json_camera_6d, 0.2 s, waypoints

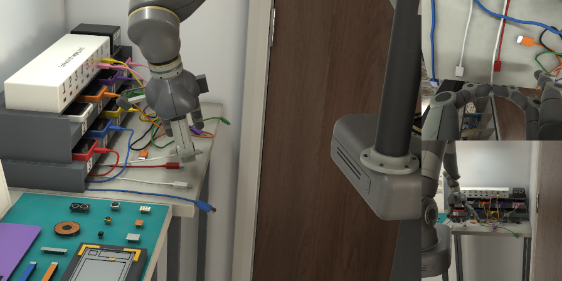R -44 20 1281, 19 82 55, -12 -53 84, 4, tips 0 -16 158, 30 96 175, 0 12 160, -30 97 176. Base. Camera 1415, 4 -92 -39
{"arm": {"position": [-0.044, 0.020, 1.281], "rotation": [-0.975, 0.223, 0.008, -0.115, -0.535, 0.837], "gripper": 0.004, "thumb": [0.000, -0.016, 0.158], "index": [0.030, 0.096, 0.175], "middle": [0.000, 0.012, 0.160], "ring": [-0.030, 0.097, 0.176]}, "base": [0.000, 0.000, 0.000]}

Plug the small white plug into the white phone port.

{"arm": {"position": [-0.046, 0.003, 1.274], "rotation": [-0.936, 0.292, -0.198, -0.338, -0.577, 0.743], "gripper": 0.000, "thumb": [0.000, -0.008, 0.153], "index": [0.030, 0.095, 0.176], "middle": [0.000, 0.000, 0.153], "ring": [-0.030, 0.095, 0.176]}, "base": [0.000, 0.000, 0.000]}
